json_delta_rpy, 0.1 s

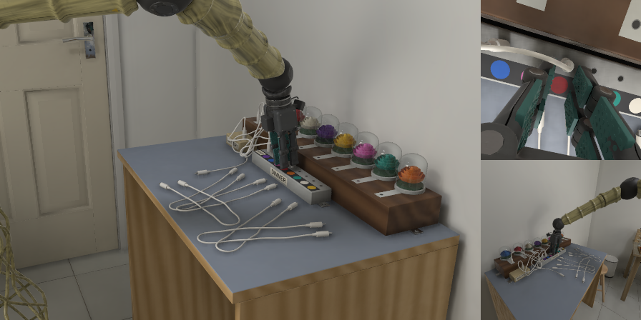R 902 -65 65, 17 4 -98, 21 -98 0, 22. Base. Camera 460 -1414 591, 22 91 -35, 97 -23 1

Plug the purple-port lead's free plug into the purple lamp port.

{"arm": {"position": {"x": -5.6, "y": -1.0, "z": 9.9}}}
